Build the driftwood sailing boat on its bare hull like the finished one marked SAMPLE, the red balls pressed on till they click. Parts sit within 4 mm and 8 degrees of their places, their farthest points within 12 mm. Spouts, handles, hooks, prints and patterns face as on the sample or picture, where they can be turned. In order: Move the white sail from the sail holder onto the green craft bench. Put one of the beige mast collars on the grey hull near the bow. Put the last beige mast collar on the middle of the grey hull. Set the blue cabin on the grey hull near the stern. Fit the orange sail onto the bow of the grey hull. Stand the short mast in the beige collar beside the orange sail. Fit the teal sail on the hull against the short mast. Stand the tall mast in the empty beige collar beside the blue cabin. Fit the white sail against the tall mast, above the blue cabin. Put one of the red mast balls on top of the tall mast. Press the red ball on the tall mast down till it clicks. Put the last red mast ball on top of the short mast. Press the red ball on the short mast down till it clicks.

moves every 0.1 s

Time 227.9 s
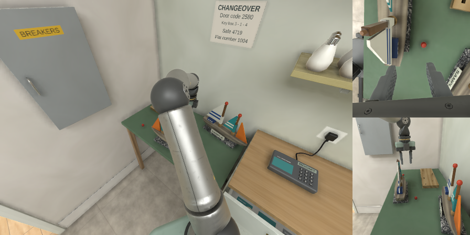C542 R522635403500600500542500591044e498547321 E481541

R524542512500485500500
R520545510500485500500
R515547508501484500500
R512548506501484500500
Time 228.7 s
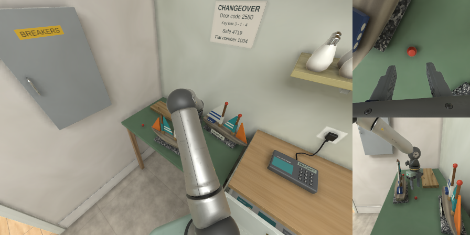C542 R534679409500600499496501600044e507566341 E481541

R501538501501493500500
R501530500500496500500
R500519500
R499511500
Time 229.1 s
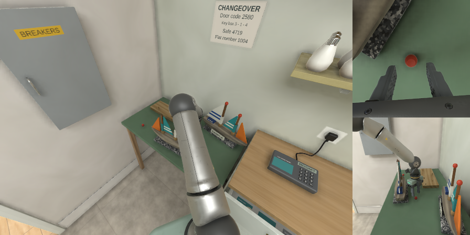C542 R534691410500600500490500600044e508573346 E481541

R500505500
hold
hold
hold
R500504499
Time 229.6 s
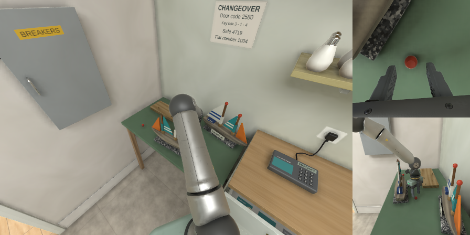C542 R534692410500600500490500600044e508574346 E481541

R500509499
R500515500
R500518501
R500515500
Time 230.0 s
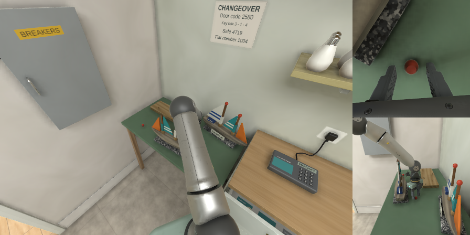C542 R534698410500600500490500600044e509578348 E481541

R499509500
hold
R500501500
hold
hold
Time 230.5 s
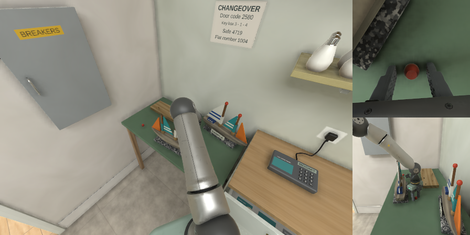C542 R534700409500600500490500600044e509579349 E481541

R500500500500500500460
R500500500500500500460
R500500500500500500460
R500500500500500500490
